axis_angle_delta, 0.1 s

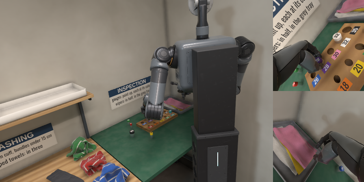R 512 6 113, 10 6 -99, 82 -56 5, 11, tips 17 27 124, 25 66 125, 6 43 74, -13 40 67. L 355 334 50, 1 3 -100, -95 -30 -1, 19, tips 17 -28 123, 25 -63 125, 6 -64 125, -14 -43 56. Base. Camera -1007 341 770, 94 4 -34, -1 -99 -13

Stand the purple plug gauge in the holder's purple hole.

right position: 0.0 0.0 0.0; rotation: -0.13 -0.67 -0.73 0.2; gripper: 1.2; thumb: 0.0 0.0 0.0; index: 0.0 0.0 0.0; middle: 0.0 0.0 0.0; ring: 0.0 0.0 0.0
left position: 0.0 0.0 -0.1; gripper: 0.5; thumb: 0.3 -2.6 -0.9; index: -0.1 1.2 -0.5; middle: 0.0 1.3 -0.5; ring: 0.0 0.0 0.0
base: 0.0 0.0 0.0
